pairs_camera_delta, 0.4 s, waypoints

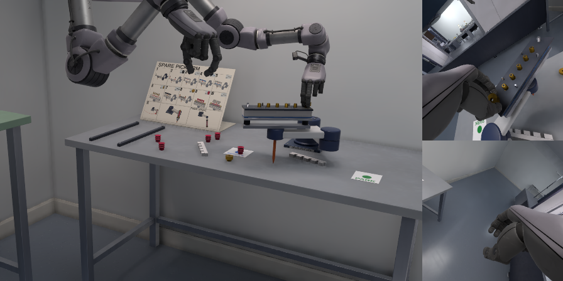R -26 -166 1118, -3 96 28, 89 15 -43, 32, tips 15 23 124, 23 71 125, 5 71 125, -11 40 66, -27 37 59. L 332 -134 1680, -4 96 28, 29 -26 92, 19, tips 17 -30 124, 22 -63 125, 5 -65 126, -12 -43 56, -28 -40 51. Base. Camera 564, 3 -96 -28

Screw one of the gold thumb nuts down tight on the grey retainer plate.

R: position x=+0 y=+0 z=-1 rotation rx=+0.1 ry=-0.6 rz=-0.1 grip=+1 thumb thumb_x=+0 thumb_y=-1 thumb_z=+0 index index_x=+0 index_y=-1 index_z=+0 middle middle_x=+0 middle_y=+0 middle_z=+0 ring ring_x=+0 ring_y=+1 ring_z=-1 little little_x=+0 little_y=+0 little_z=+0 | L: position x=+2 y=-1 z=-1 rotation rx=-0.2 ry=+3.6 rz=+0.9 grip=-15 thumb thumb_x=-8 thumb_y=-25 thumb_z=-10 index index_x=-1 index_y=+16 index_z=-6 middle middle_x=+0 middle_y=+15 middle_z=-6 ring ring_x=+0 ring_y=+0 ring_z=+0 little little_x=+0 little_y=+1 little_z=+1 | base forward=+0 left=+0 turn_left=+0.0
